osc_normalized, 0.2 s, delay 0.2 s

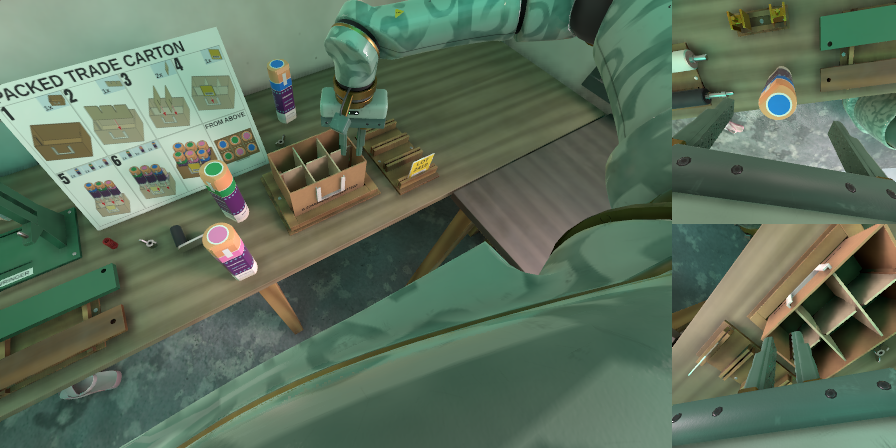R 465 -257 148, -1 0 -100, 53 85 -1, 20. L 414 630 208, 0 0 -100, -35 -94 0, 110. Base. Camera 113 -31 586, 42 -23 -88, -48 -88 0

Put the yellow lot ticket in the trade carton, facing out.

[-0.094, -0.298, -0.004, -0.007, 0.000, -0.475, 0.64, 0.000, 0.000, 0.000, 0.000, 0.000, 0.000, -1.00, 0.000, 0.000, 0.000]
